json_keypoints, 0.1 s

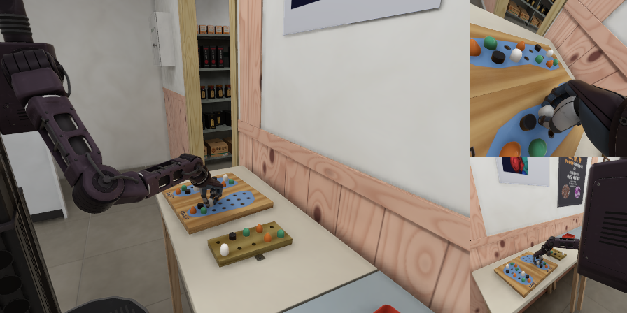R 472 -217 35, 1 0 -100, 92 39 1, 13, tips 13 26 104, 20 52 104, 4 52 105, -9 36 47, -18 35 43. Camera 100 -945 491, 52 79 -33, 83 -55 -2
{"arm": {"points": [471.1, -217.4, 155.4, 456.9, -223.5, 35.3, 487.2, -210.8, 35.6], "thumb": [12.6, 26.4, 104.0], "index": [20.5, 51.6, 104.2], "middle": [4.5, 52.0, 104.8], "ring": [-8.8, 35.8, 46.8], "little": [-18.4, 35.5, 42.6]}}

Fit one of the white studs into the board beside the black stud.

{"arm": {"points": [472.9, -217.4, 156.0, 456.8, -223.9, 36.1, 488.0, -210.9, 36.0], "thumb": [12.6, 24.4, 104.0], "index": [20.5, 53.6, 104.2], "middle": [4.5, 54.0, 104.8], "ring": [-9.0, 35.9, 46.5], "little": [-18.1, 35.5, 42.7]}}
